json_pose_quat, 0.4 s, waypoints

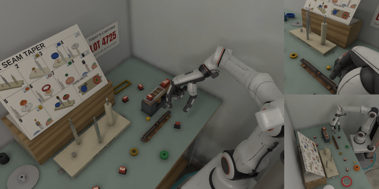R 408 5 105, -23 37 -90, 84 55 2, 29, tips 21 31 176, 21 102 178, 9 62 105, -14 57 94, -30 56 85. Camera -52 585 920, 55 -44 -71, -63 -78 -1
{"arm": {"position": [0.408, 0.005, 0.105], "rotation": [0.194, -0.461, -0.858, -0.114], "gripper": 0.029, "thumb": [0.021, 0.031, 0.176], "index": [0.021, 0.102, 0.178], "middle": [0.009, 0.062, 0.105], "ring": [-0.014, 0.057, 0.094], "little": [-0.030, 0.056, 0.085]}}

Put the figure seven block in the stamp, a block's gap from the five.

{"arm": {"position": [0.397, -0.002, 0.064], "rotation": [0.230, -0.429, -0.866, -0.116], "little": [-0.030, 0.056, 0.084]}}
